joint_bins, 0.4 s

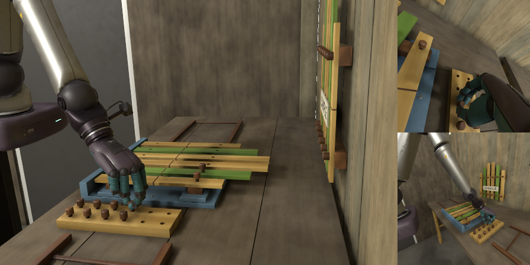R joints 31 39 5 113 4 -9 -9, 513 -203 40, 0 0 -100, 91 -40 0, 8, tips 15 35 124, 24 58 125, 7 59 125, -10 40 64, -21 39 57. Torso joints 650. Base. Camera 837 -834 362, -25 93 -26, 97 25 -5

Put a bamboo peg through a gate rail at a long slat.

127 121 127 129 129 134 128 0 128 128 128 128 127 127 127 126 128 128 128 125 129 129 127 128 128 128 128
